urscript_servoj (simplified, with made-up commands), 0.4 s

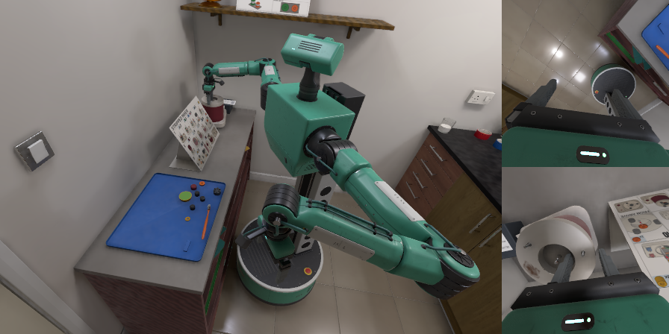R joints 85 114 -93 89 -88 82 5, 247 -802 197, 0 -1 -100, 51 86 -1, 52. L joints 5 88 11 126 98 -104 37, 390 447 314, 0 0 -100, 0 -100 0, 110. Torso joints 661. Base. Camera 598 732 900, -32 -71 -63, -93 36 7
right: servoj([1.4753, 1.9979, -1.6156, 1.5523, -1.5349, 1.4347, 0.0883])
right: rq_move(135)
left: servoj([0.0817, 1.5379, 0.1892, 2.2064, 1.7085, -1.8079, 0.6509])
left: rq_move(0)
set_torso([0.661])
set_base([0.000, 0.000, 0.0000])

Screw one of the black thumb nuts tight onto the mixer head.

right: servoj([1.4835, 2.0155, -1.4478, 1.7152, -1.5410, 1.6031, 0.0126])
left: servoj([0.0815, 1.5410, 0.1876, 2.2054, 1.7099, -1.8050, 0.6502])
set_base([0.000, 0.000, 0.0001])
